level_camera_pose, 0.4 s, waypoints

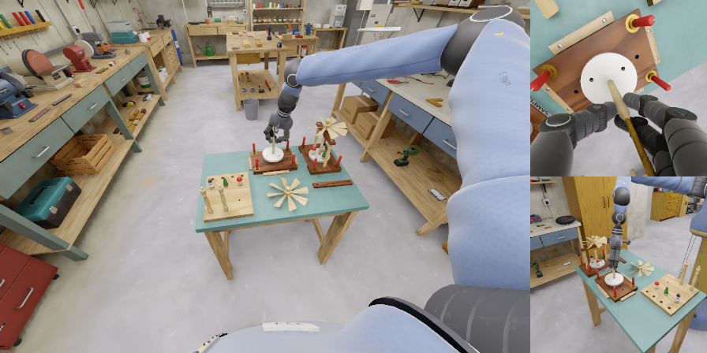R 49 542 799, -16 94 29, -90 -26 35, 0, tips 0 -13 176, 15 15 179, -15 5 176. Base. Camera 697, 0 71 70, 100 0 0
R512636450484594529410474535000t500500500i500500500m500500500 B500500500

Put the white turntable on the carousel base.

R512637448484594530411473538000t500508497i500490496
